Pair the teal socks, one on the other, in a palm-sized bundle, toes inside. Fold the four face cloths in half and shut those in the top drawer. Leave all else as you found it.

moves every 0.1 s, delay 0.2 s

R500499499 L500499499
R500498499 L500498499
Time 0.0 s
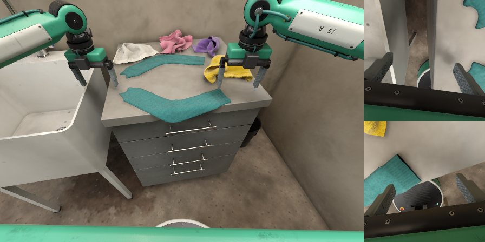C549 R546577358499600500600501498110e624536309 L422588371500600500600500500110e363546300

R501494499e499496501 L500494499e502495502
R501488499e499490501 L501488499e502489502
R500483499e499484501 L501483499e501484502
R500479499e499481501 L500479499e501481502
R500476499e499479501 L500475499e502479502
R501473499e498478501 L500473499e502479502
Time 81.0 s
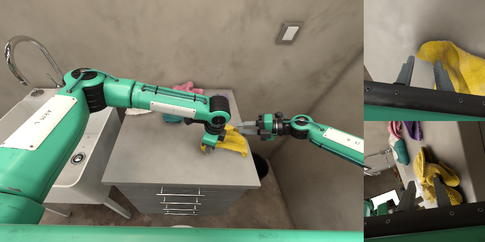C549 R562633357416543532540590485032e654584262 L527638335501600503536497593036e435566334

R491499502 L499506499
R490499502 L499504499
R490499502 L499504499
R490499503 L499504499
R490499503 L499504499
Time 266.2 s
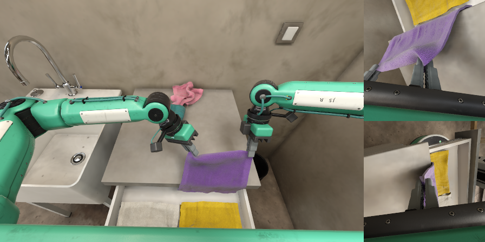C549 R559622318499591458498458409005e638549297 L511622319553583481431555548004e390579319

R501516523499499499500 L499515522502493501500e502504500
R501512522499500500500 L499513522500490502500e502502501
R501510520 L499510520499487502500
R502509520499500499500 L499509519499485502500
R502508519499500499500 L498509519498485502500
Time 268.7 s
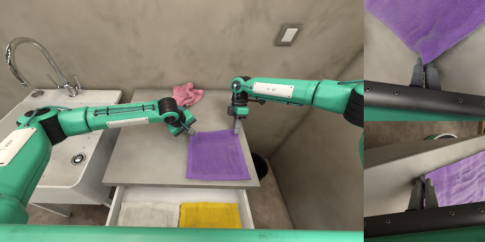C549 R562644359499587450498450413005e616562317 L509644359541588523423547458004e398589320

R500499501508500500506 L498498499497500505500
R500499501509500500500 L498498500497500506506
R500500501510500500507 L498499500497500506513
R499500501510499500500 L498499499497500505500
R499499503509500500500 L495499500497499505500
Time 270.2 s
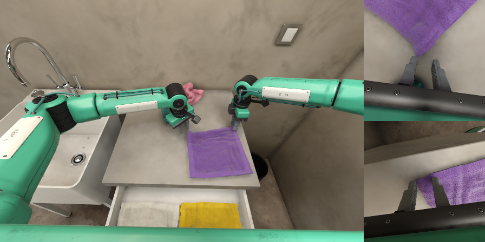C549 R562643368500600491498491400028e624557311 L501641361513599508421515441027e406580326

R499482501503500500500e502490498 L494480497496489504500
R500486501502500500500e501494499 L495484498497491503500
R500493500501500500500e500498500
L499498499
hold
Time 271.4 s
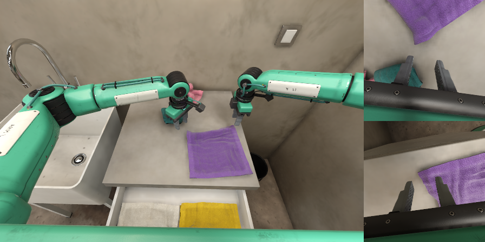C549 R562635369500600497498497400040e626553309 L498632360506600504434507425040e407576327

R499501490500499500500e503506497 L504501491500492500500
R498503481501498500503 L509504484499485501503
R498504477501497500500 L512506481499482501500
R498502478501497500500 L513505482499482501500
R497505477500498500500 L512507481498482501500
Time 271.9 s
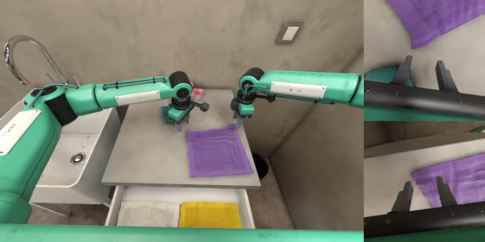C549 R562633364500600498500498400043e628552307 L501631356505600504446506416043e409576328

R497504478501498500504 L511506481498482501504
R497504479501497500500 L511506481499482501500
R498504478 L511506482499482501500
R497504478500498500500 L511506481499482501500
R497503478501497500503 L511506482499483501503
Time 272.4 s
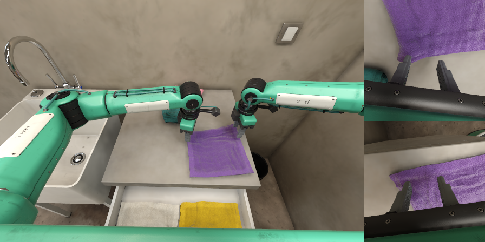C549 R561636353500600499505499400047e633553303 L508635347502600502477503403047e415580329

R497503478501497500500e505499495 L511506482499483501500
R497504480500497500500 L511506482499483501500
R498507487 L506509489499489500500
R499511495500500500500 L501512496
R499511499 L499513500
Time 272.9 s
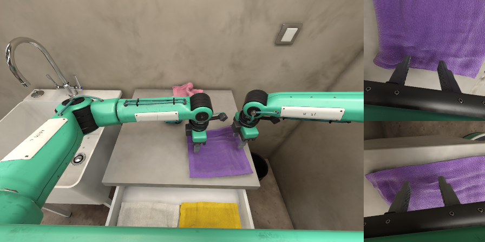C549 R560640343500600500510500400050e636554300 L514640338500600501509501400050e421586329

R499510500 L499512500
R499508499 L499508499
R499506499 L499506498
R499505499 L499505499
R499504499 L499505499
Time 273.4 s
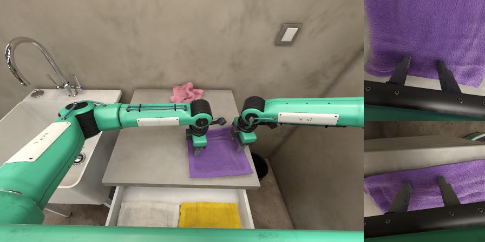C549 R560645342500600500510500400050e636557300 L514646338500600500510500400050e422589327

R499502499
hold
hold
R500501499500500500494 L499501499500500500494
hold
hold
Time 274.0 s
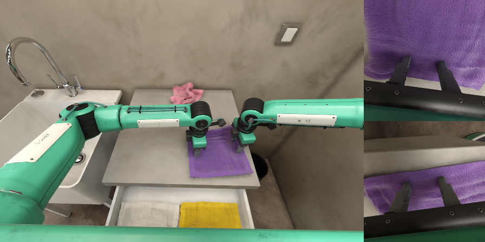C549 R560647343500600500510500400050e635558301 L514647338500600500510500400050e422590327

hold
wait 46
R499502499500500500493 L498502499500500500494
R500502499
hold
L499502499500500500497
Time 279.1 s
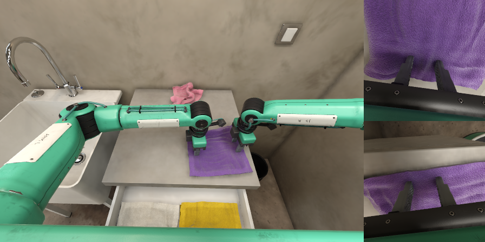C549 R560647343500600500510500400038e635558301 L514647338500600501510501400038e422590327

hold
hold
R500502499500500500494 L499502499500500500496
hold
L498502499
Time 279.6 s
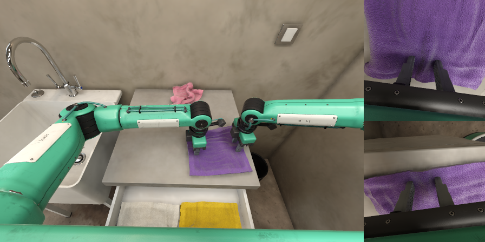C549 R560647343500600500510500400037e636558301 L514647338500600501510501400032e422590327

hold
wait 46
R500502499500500499494 L499502499499500501494
hold
R500502499500500500497 L498502499500500500497
hold
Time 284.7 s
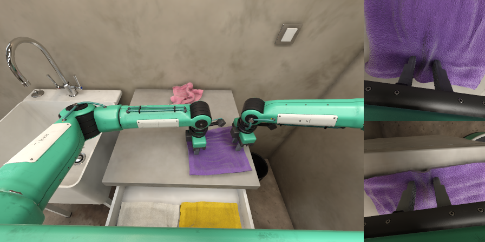C549 R560647343500600501510501400026e636558301 L514647338500600500510500400026e422590327

R500502499500500500496 L498502499500500500496
hold
hold
hold
R500502499500500499494 L498502499500500500494
R501503499
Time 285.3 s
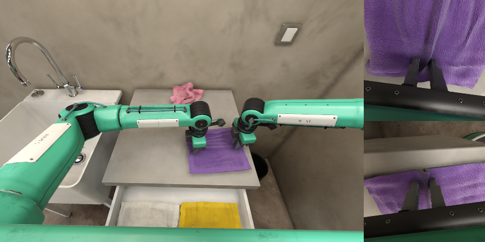C549 R560647343500600501510501400019e636558301 L514647338500600500510500400019e422590327

R501503499500500500497 L498503499500500500497
hold
R500503499500500500496 L499502499500500501497
L498503499
R501503499 L498503499500500500497
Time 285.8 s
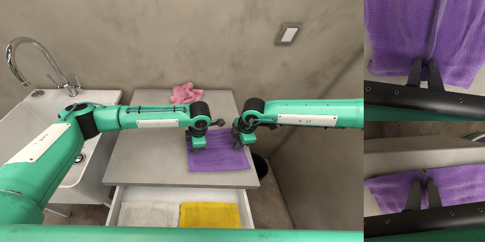C549 R560647343500600501510501400012e636558301 L514647338501600501510501400012e421590327

hold
R500503499499500499495
R501503499499500499495
hold
R501503499500500500500
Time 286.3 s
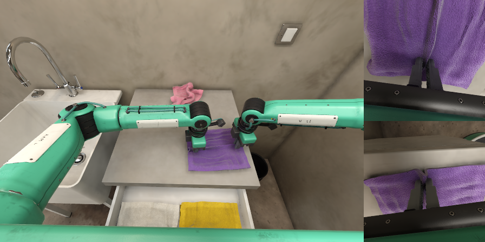C549 R560646343500600500510500400007e636558301 L514647338501600501510501401009e421590327

hold
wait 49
R501496499 L498495499e501493503
R500488499 L498487499e500490504
R500483499 L499481500
R500481498e501489499 L499479499e500494502
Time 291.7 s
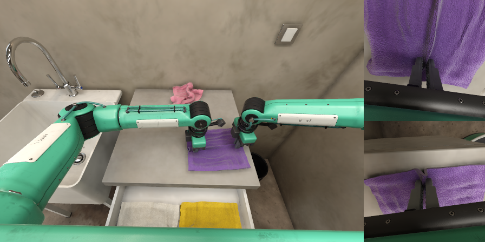C549 R560645343500600500510500401005e636558301 L514646338500600501510501400006e421589328

R499480498 L499479498e502490503
R499479499 L499479498
R499476500 L499476499
R499473499 L499474499
R499471499 L499471499
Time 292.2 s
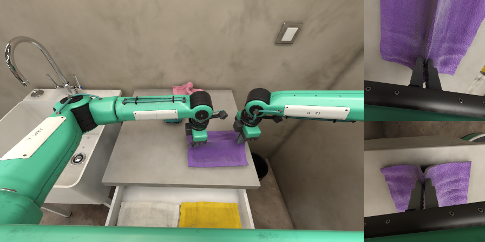C549 R560636342500600500510500401005e637552299 L514636338500600501510501401006e421583329

R499471499 L499470499
R500471499 L499471499
R498472496500501500500 L497472498500501501500
R492480484500503500500e500489498 L491481489500504501500
R486489471500506499500 L485489481500506500500
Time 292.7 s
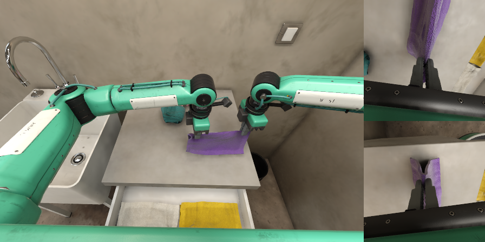C549 R560621342500600500510500400005e639547296 L514621338500600501510501401006e422576331

R482493464500508499500 L481494476499507500500
R483494466500507500500 L481495478500507500500
R490496479500504500500 L488497486500505500500
R497499492499502500500
hold
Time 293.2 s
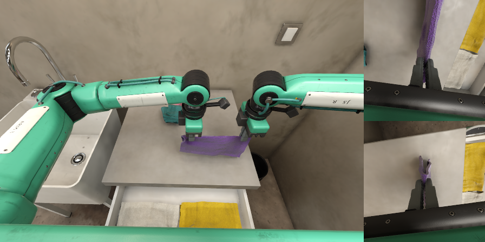C549 R554614329500600501500501400005e639543296 L507614329500600501500501400006e416574330

hold
hold
hold
R499499499
L499499499
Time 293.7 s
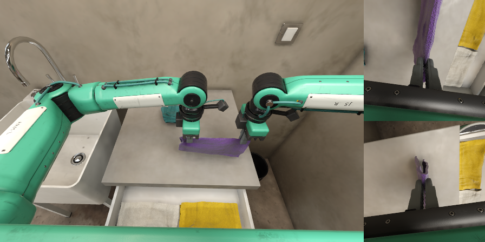C549 R553614327500600500498500400005e638543296 L506614328500600500498500400006e415574330

L499499499
hold
hold
hold
hold
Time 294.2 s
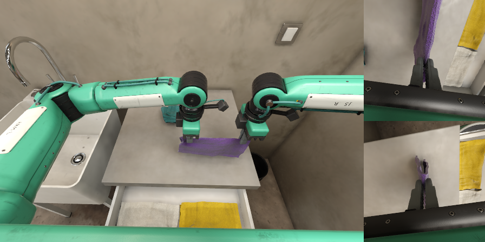C549 R553614327500600500498500400005e638543296 L506614328500600500498500400006e415574330

B498500500
B489500500
B474500500
B459500501
B449500501
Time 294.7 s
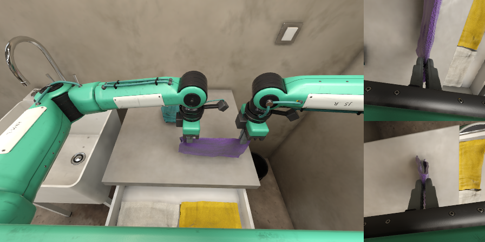C549 R553614327500600500498500400005e638543294 L506614327500600500498500400006e415574329

B446500501
B448500501
B456500501
B470500500
B486500500
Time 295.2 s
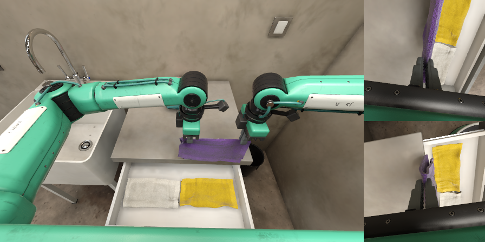C549 R553614327500600501498501400005e639543297 L506614328500600501498501400006e415574331

hold
hold
hold
hold
hold
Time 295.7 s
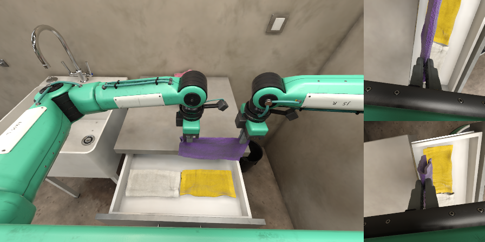C549 R553614328500600500498500400005e638543296 L506615328500600500498500400006e415574330

hold
hold
hold
hold
hold
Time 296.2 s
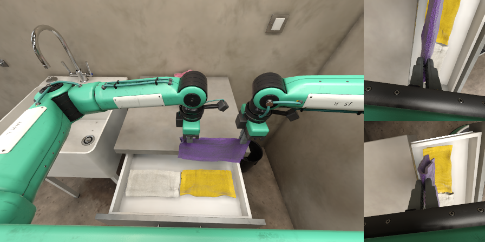C549 R553614327500600500498500400005e638543296 L506614328500600500498500400006e415574330

hold
R499513497503500500500 L499514498503500500500
R499528496505500500500 L499528497505500500500
R499535495506500500500 L499534496506500500500
R499534495506500500500 L499534496506500499500
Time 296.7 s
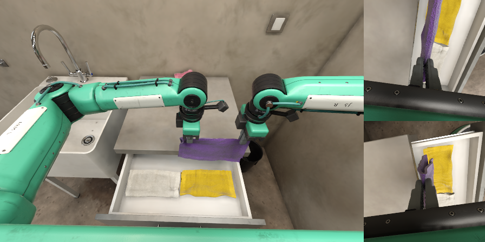C549 R553616327500600502498502400005e639544296 L506616328500600502498502400006e415575330

R499534495507500500500e499516503 L499534495506500499500
R499532495507501500500e497514504 L499533495506500500500
R499528495505500500500 L499528496506500500500
R500524496504500500500 L499524497505500500500
R500522497504500500500 L499522497504500500500
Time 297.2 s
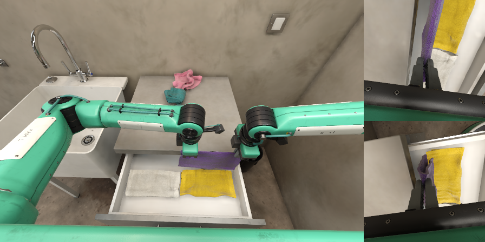C549 R553634325500599512498512401005e639553297 L506633326501599512498512401005e414584327

R499521497505500500500 L499522497504500500500
R499522497505500499500 L499522497504500499500
R499521496504500499500 L499521497504500499500
R499516496503500500500 L499516497503500500500
R499511497 L499512496
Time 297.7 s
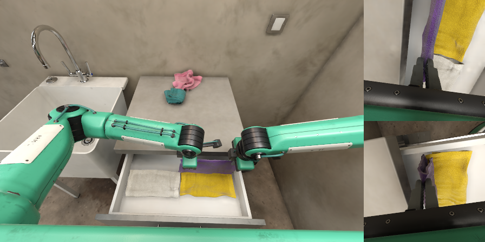C549 R553649324501598521498521402005e638562298 L506649325501598521498521402005e414591325

R499509497 L499510497501500500500
R499509496501500500500e497503503 L499509496
R499507493e498505501 L499507493501500500500
R499504490e500506499 L499505489
R499504487e500506499 L499504488
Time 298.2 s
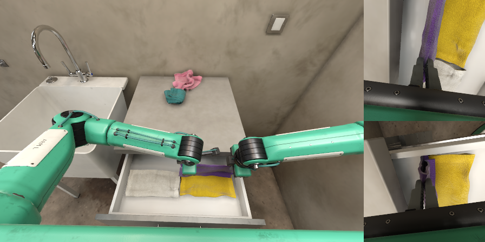C549 R553656322500597523498523403005e637566299 L506656324501597524498524403005e414595324

R499505487e499505500 L499504487
R499507486501500500500e499507499 L499507486501500500500
R499509485e499509499 L498510485
R499511484502500500500 L498511485501500500500
R499511484 L499512484501500500500
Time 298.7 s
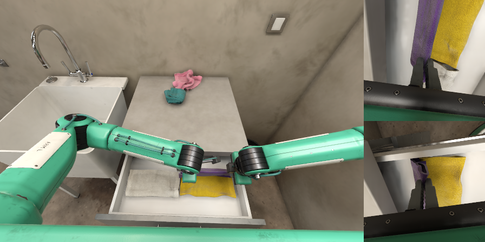C549 R553660316501597524498524403005e637569298 L506659317500597525498525403005e416598323

R499511485 L499512485
R499511485 L499512485e502506497
R499511485 L498512485
R499511486 L499511486
R499511487 L499511487
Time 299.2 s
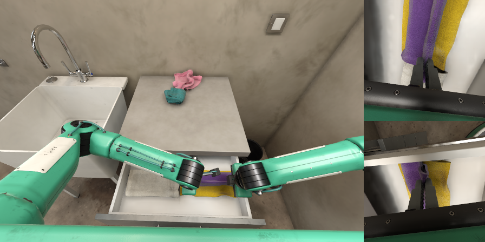C549 R553666308501597526498526403005e637575297 L506666309501597526498526403005e417603321

R499510489 L499510489
R499510490 L499509490
R499508490 L499509490
R499505493
L499501498
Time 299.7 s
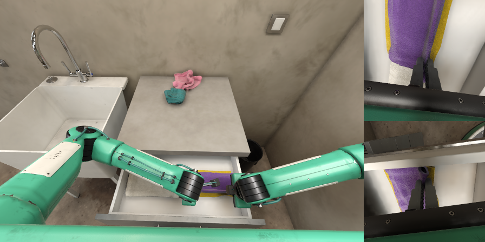C549 R553672302501597526498526403005e636581296 L506672303501597526498526403005e419608318

hold
hold
L499499499
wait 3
R500499499498501500510 L499499499498500500504
R500499498497501500511e499494504 L499499498497500500511
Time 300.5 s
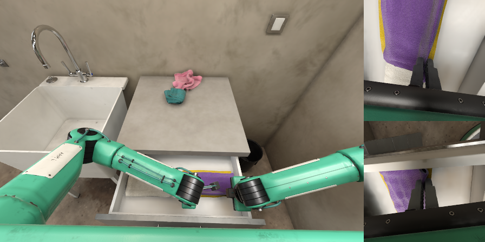C549 R553674301501597526498526403005e636583296 L506674302501597526498526403005e419609318

R499499497496500500500 L499499497496500500500
R499498497495499500508 L499499497495500500508
R499498498495500500500 L499499497495500500500
R499499497496500500500 L500499497495500500500
R499499494495500500500 L500499494495500500500
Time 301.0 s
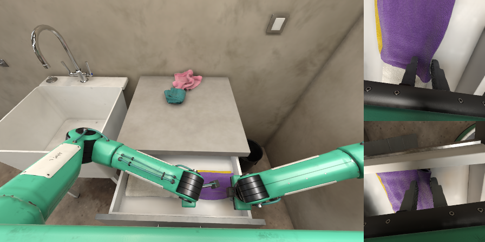C549 R553674300500598519498519402024e635580297 L506674301500598520498520402024e418609318

R499499492494500500500 L499499492494500500500
R499499491493500500500 L499499490493500500500
R499499490493500500500 L499499490493500500500
R499498490493500500500 L499499490493500500500
R499497491493500500503 L499498491494500500503
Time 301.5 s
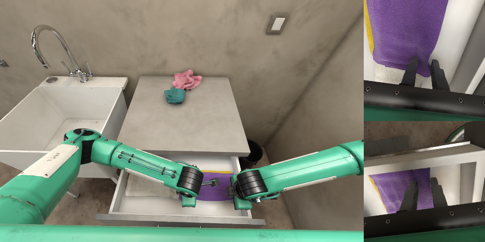C549 R553673297500600509498509400024e635579298 L506673298500600509498509400024e417609317

R500491493 L498491493496500500500
R500483495499500500503 L498483495
R500479497 L499478497500500500503
R499478498500500499503 L500478498500500500505e503489507
R499473506e503481503 L500474505
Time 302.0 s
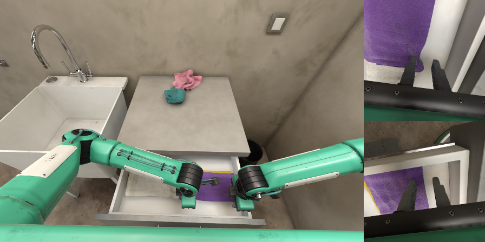C549 R553671293500600500498500400030e636576297 L506671294500600500498500400027e416609317

R499468513e503476502 L499469513500500500503
R500467517e504475500 L499466517
R500467517500500500505e505476498 L500466517
R500466517e505477497 L500466517
R500466517e503477498 L499466517500500500505
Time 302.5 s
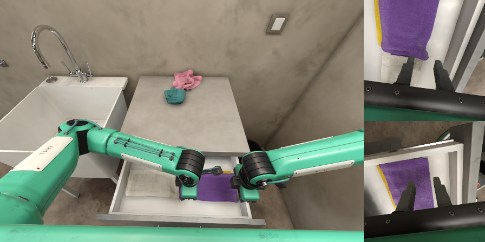C549 R553655298500600500498500400033e638566297 L506655299500600500498500400035e416601322

R499467517 L499467517
R499469516 L499469516
R499480510 L500480509
R500493502500500499503 L500493502
hold
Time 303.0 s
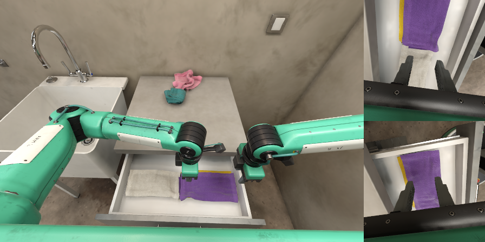C549 R553637307500600500498500400038e640555295 L506637308500600500498500400040e415590326

hold
hold
L499499499
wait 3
B503500500
B512500500
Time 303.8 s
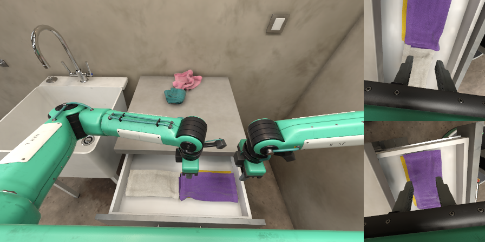C549 R553635308501600500498500400041e640554296 L506635309500600500498500400040e415589326

B525500500
B537500499
B545500499
B549500500
B548500500
